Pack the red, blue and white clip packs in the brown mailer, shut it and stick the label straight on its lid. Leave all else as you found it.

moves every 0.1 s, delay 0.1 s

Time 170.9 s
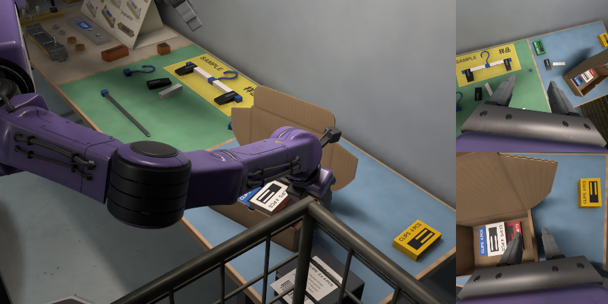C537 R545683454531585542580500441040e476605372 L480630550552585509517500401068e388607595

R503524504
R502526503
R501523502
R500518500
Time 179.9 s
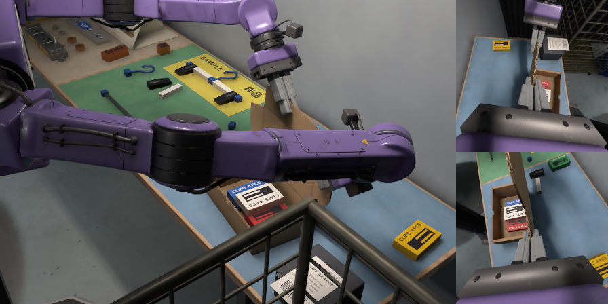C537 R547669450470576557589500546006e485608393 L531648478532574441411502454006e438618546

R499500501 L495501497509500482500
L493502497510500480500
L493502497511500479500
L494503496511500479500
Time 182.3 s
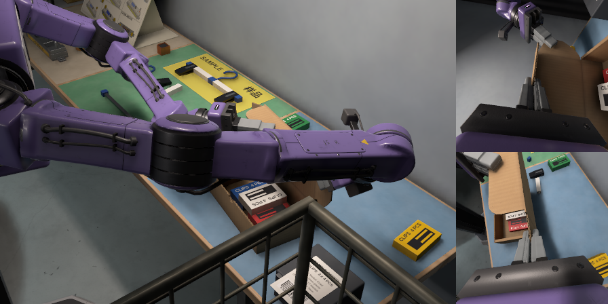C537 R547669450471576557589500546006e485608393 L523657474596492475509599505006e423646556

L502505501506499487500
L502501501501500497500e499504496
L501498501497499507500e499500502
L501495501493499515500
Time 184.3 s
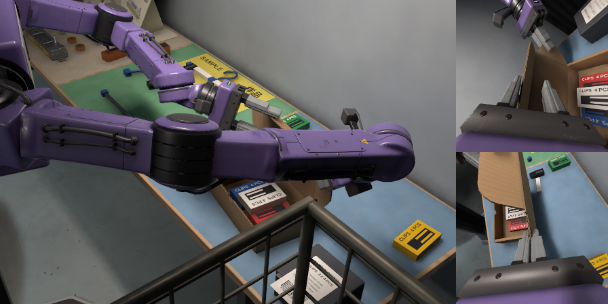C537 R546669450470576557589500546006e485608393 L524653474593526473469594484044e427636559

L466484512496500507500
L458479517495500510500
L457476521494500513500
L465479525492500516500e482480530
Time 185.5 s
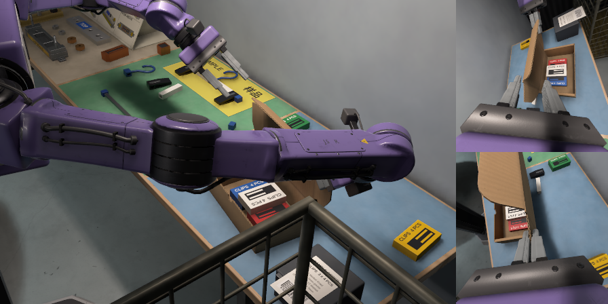C537 R546669450470576557589500546006e485608393 L505645497569562462428558463044e413622582

L509514527489500522500
L510516526490500522500
L510516525490499522500
L510517523490499522500
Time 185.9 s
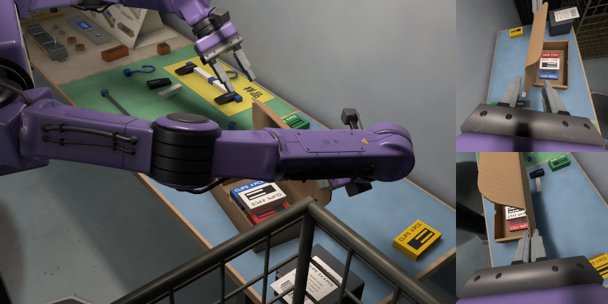C537 R546669450470576557589500546006e485608393 L508649507552572453416532456044e412622582

L509515522490499520500
L507512518492500516500
L505508513495500511500
L502504507498500506500
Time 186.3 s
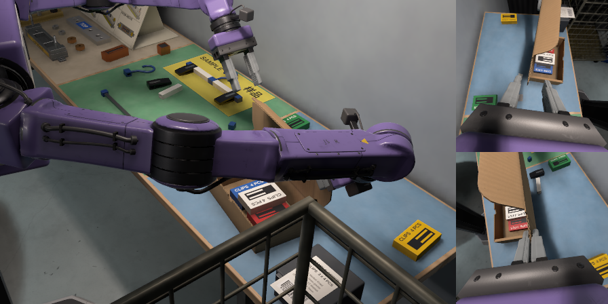C537 R546669450470576557589500546006e485608393 L511655515534576445412506454044e416622579

hold
hold
L500501500500500500500
hold
hold
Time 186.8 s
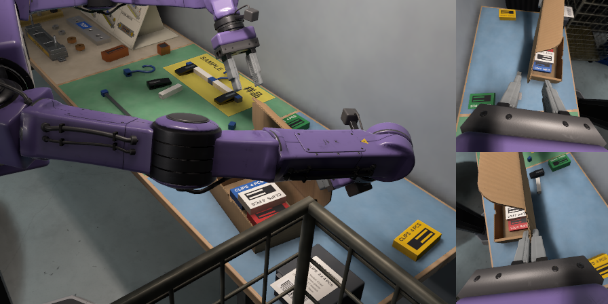C537 R546669450470576557589500546006e485608393 L511656516530577443411500454044e417622578

L502504497
L504509494
L508516489
L511521486
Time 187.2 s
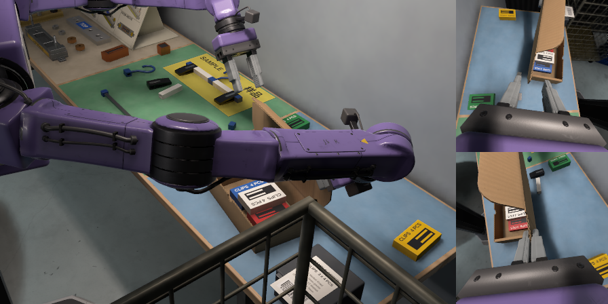C537 R546669450470576557589500546006e485608393 L512657516530577443411500454044e418622578

L513525484
L513525483
L510522486
L508516489
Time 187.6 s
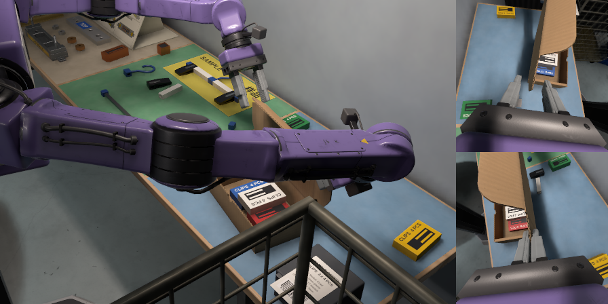C537 R546669450470576557589500546006e485608393 L516665511530577443411500454044e422625573

L505510494
hold
hold
L499500500500499500462
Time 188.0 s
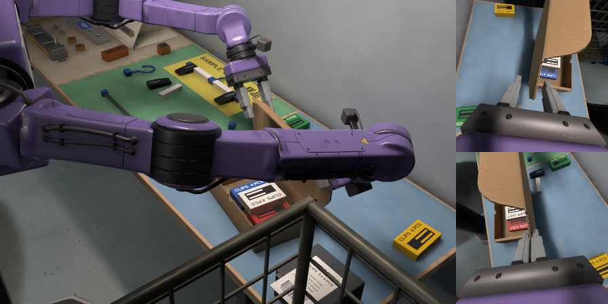C537 R546669450470576557589500546006e485608393 L518669508530577443411500454044e424627569

hold
hold
L500500501500500500500
hold
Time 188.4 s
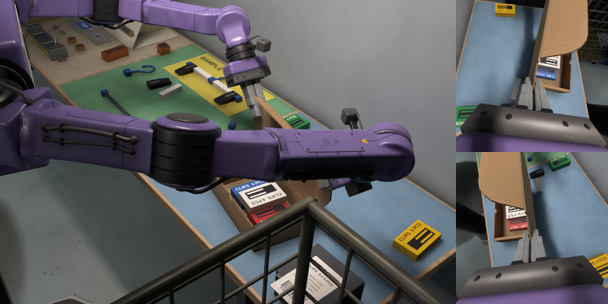C537 R546669450470577557589500546006e485608393 L518669508530577443412500453007e423627570

L500499501500500500497
hold
hold
R500500500500503500500 L499500500500496500500
R500500500500508500500 L498500499500492500500e494506505
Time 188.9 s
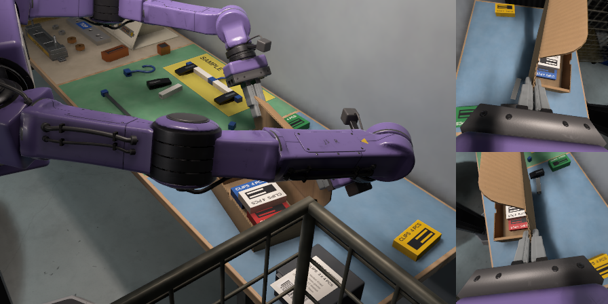C537 R546669450470576557589500546006e485608393 L518669508530577443412500453006e423627570

R500500501500514500500 L497500498500485500500
R500500501500519499500 L495500497500481500500
R498500501500522499500 L495500496500478499500
R496501500500524499500 L494500495500477499500
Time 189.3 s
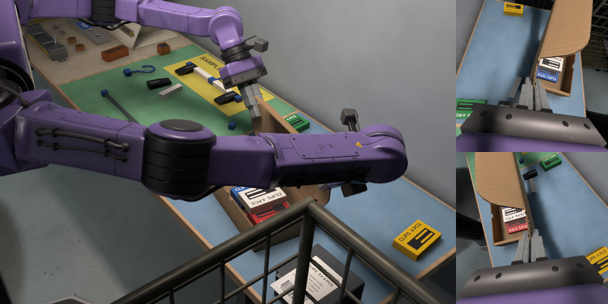C537 R546669450478577561594500534006e483607386 L517669507538577448419500441006e421629572

R494501499501524499500 L494500494501476498500
R493501499501524499500 L494500494500476498500
R492501499501523499500 L495500494500477498500
R492501499501523499500 L496500494500477498500
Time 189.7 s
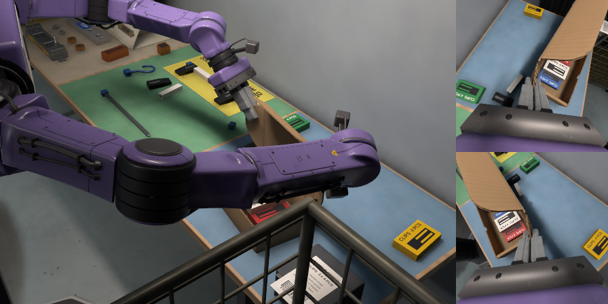C537 R545669450497576565600498507006e477606373 L515669506552576461438502421006e418629575

R492501499501523499500 L496501493500477498500
R492501499502523498500 L496501493500477497500
R492502500502523498500 L496501493500477497500
R492502500503523498500 L496501493500477496500e509506487
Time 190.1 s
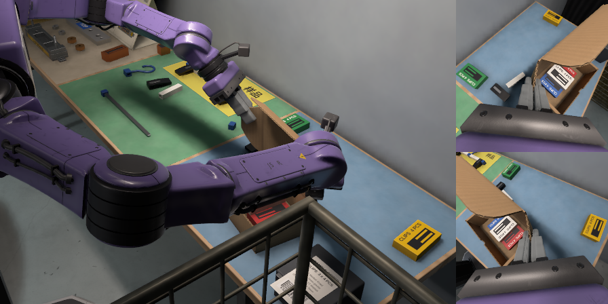C537 R542669450517575565598496479006e470605364 L514669504562575477462504408006e418630574

R492502501503523498500 L496501493500477496500
R492502500503523498500 L496501492500477496500
R492503501504523498500e490500490 L497502493500477496500
R491503501504523499500 L497502492500477495500
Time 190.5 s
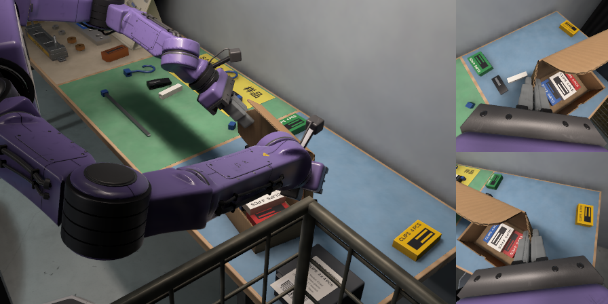C537 R539670450537571560588494453006e465603359 L512670502570571496488505401006e422631570

R491503502505522499500 L497502493499477494500
R492503502505522498500 L497502492499477494500
R492504502506522498500 L497502493499478494500
R492504502506523498500 L497502493499478493500
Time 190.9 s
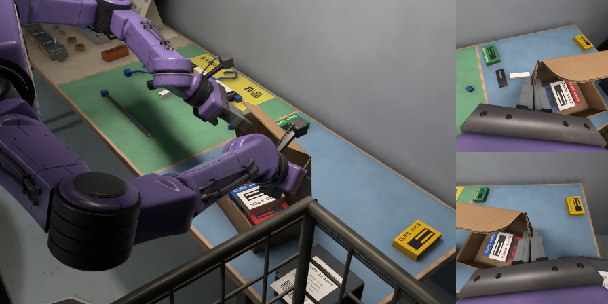C537 R536670450553567552573495432006e463605356 L511670499573567515516505401006e427631563

R493504502507522497500 L497502493499479493500
R493504501507521496500 L497503492499480492500
R492506499508516493500 L495505492501484489500
R491508497509511489500 L492507492504489486500
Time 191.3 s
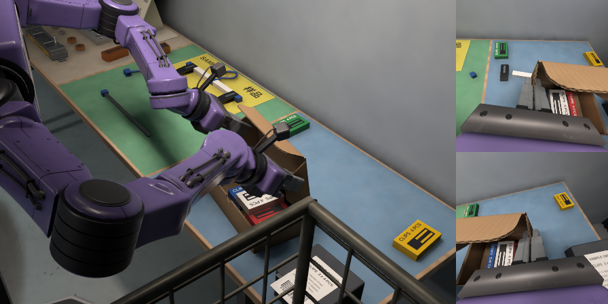C537 R534671451567561542555498417006e463608357 L510671497573561531538502408006e433629553

R490511495510506485500 L489510493507494483500
R489513493511503482500 L488512493510498481500e505503482
R489514493511501481500 L488513494511500480500
R489515493510500481500 L489514494511500480500
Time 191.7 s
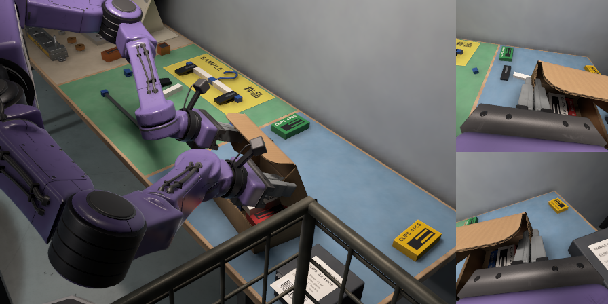C537 R530673449581543540544501410006e463612356 L506674494578544544550498413006e436629546

R491513495508500484500 L491512496509500483500
R493511496506500488500 L493510497507500486520
R496507498504500493500
hold
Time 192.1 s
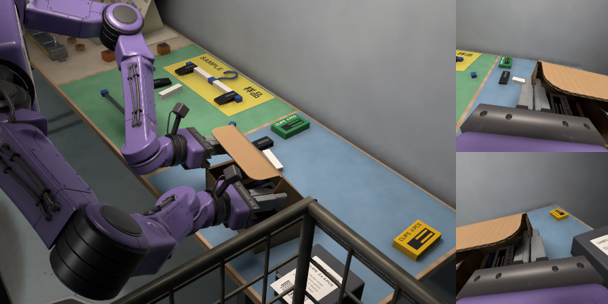C537 R527678447588520544544502410006e463618357 L503678492585521547549498413006e437630540

hold
hold
hold
L496499497
L490498494
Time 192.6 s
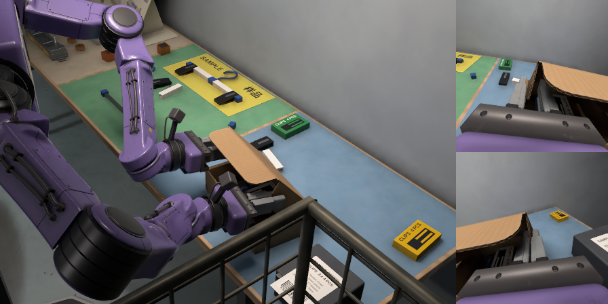C537 R526678447588516544544502410006e463619358 L503678492586518548549498413026e437630538

L480496490
L472495488
L467495493
L465495501500500500516
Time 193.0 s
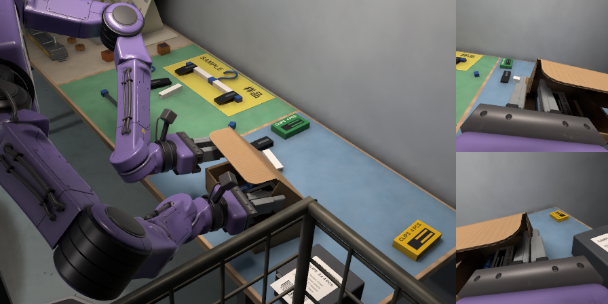C537 R526678447588517544544502410006e463619358 L497677489586518548549498413026e438628536

L466494516501500500500
L470493526502501502500
L479488528504505505500
L488482522505508508500
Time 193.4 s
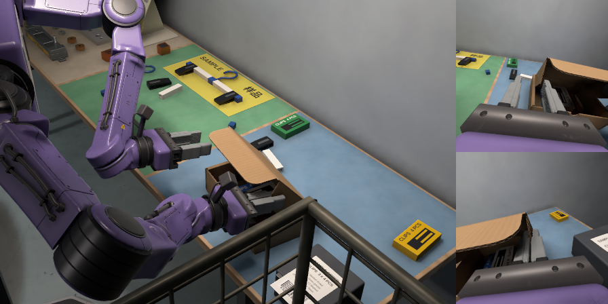C537 R526678447588517544544502410006e463619358 L487676491587517547548498412042e440620537

L497475513507512511500
L503471506509515513500
L507469502510516514500
L508469500510517514500
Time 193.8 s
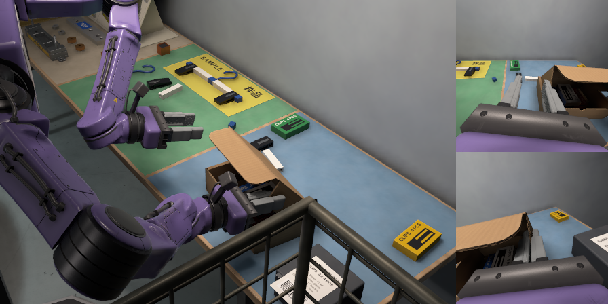C537 R526678447588517544544502410006e463619358 L482669498589524539538508408042e437614551

L509469498510517514500
L511470495510517514500
L513472492510517515500
L515474488510517515500
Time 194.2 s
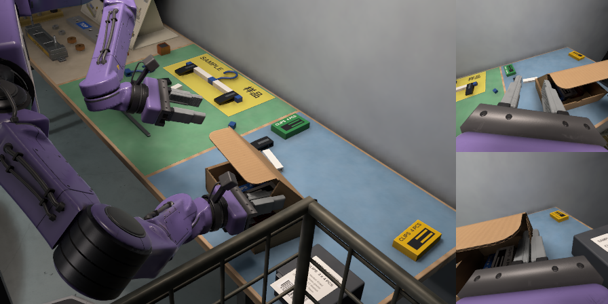C537 R526678447588517544544502410006e463619358 L486657497590537523514526404042e431610564

L517478484509517515500
L519483480509517514500e499499503
L520490476509517514500
L521495473510517514500
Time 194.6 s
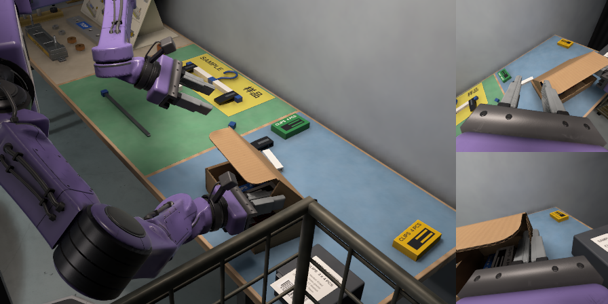C537 R526678447588517544544502410006e463619358 L491650492585551510489537408042e428607568

L520498472510517515500
L520501471510517515500
L519503471509518515500
L519506471509518514500
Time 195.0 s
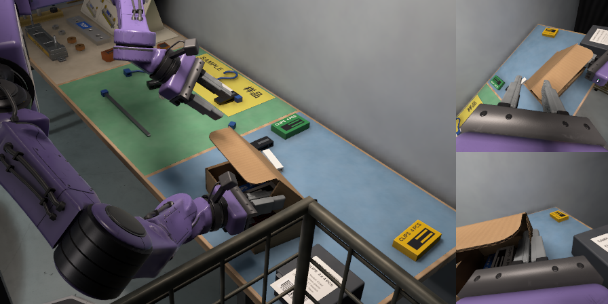C537 R526678447588517544544502410006e463619358 L498648483576565501464543417042e432606563

L518507472509517514500
L518508472509517514500
L516510474509516514500
L514513477508514512500
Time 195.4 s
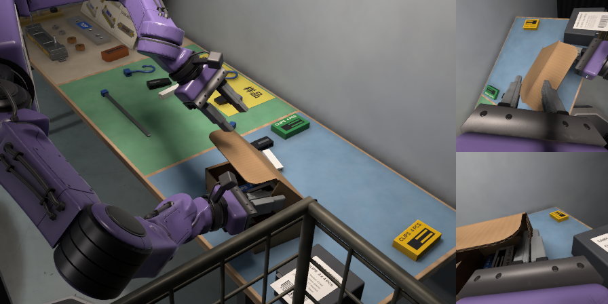C537 R526678447588517544544502410006e463619358 L505650473563577494441543432042e436605553

L510517484506510509500
L506521491503506505500
L503522496501503503500
L501521499
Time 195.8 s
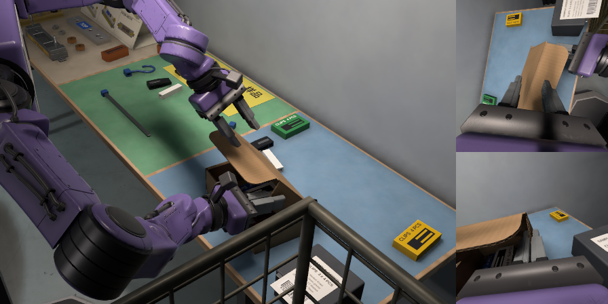C537 R526678447588517544544502410006e463619358 L509656467552585493428540444042e439606544

L500515500
R500501500500500501520 L499510500
L500505500
hold
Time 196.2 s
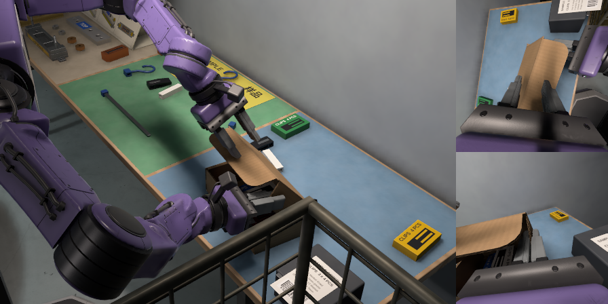C537 R526678447588517544544502410015e463619358 L509662467552585492427539445042e440609544

L500501500
hold
hold
R496499498
R491498495
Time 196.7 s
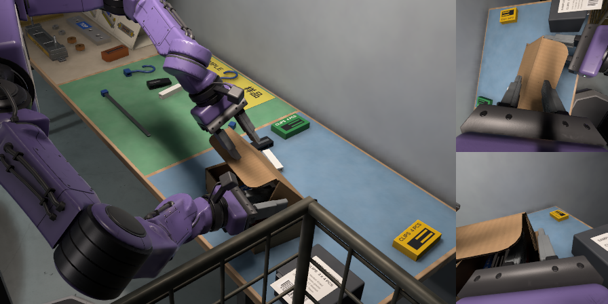C537 R526679447588517544544503410026e463619358 L509662467551585492427539445042e440609544

R482496490
R475495486
R474494480
R478494474
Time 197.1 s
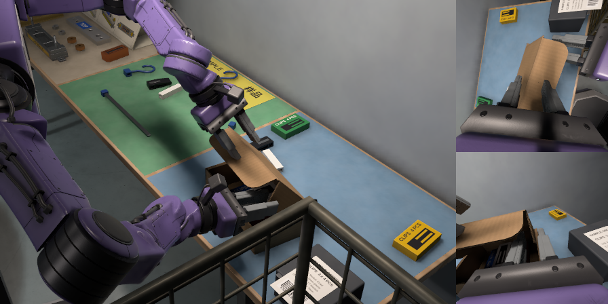C537 R520677444588518544544503410026e460618354 L509662467551585492427539445042e440609544

R491495466
R504496461499500501540
R518493465498499505540
R526490473497498510540
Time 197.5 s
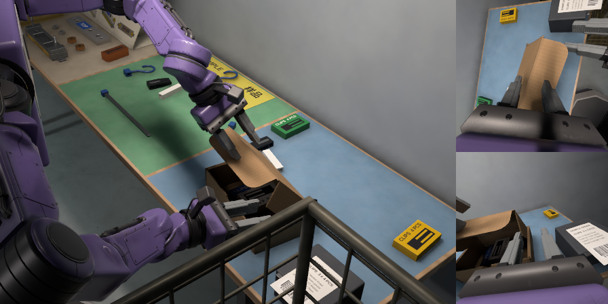C537 R518676432588518544544502410054e449614347 L509662466552585492427539445042e440609544

R531486484496497514513
R532484493495497517500
R532483499495497517500
R530483504495497517500
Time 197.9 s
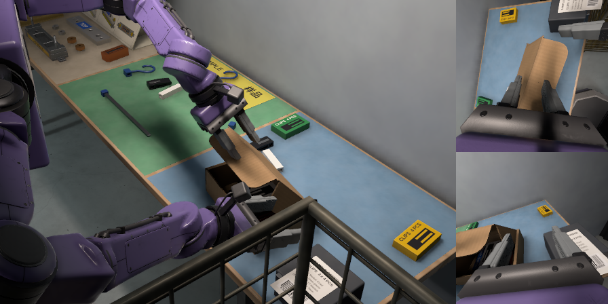C537 R527672427583532545546504411080e440611343 L509662466552585492427539445042e440609544

R528485505496497516500
R528486509496497517500
R528488512495497518500
R528489520495496519500
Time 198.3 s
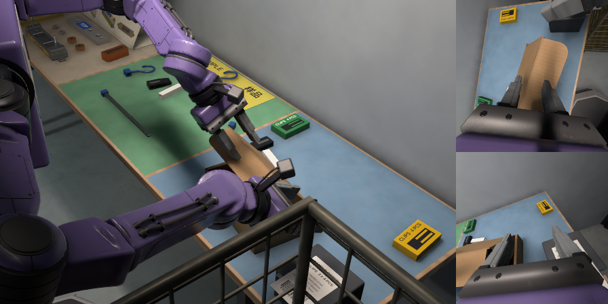C537 R538666428573552545548509413080e444610344 L509662466552585492427539445042e440609544

R527492527494496520500
R523497535494495521500e547502532
R517502541494495522500e549503538
R509508545494495523500
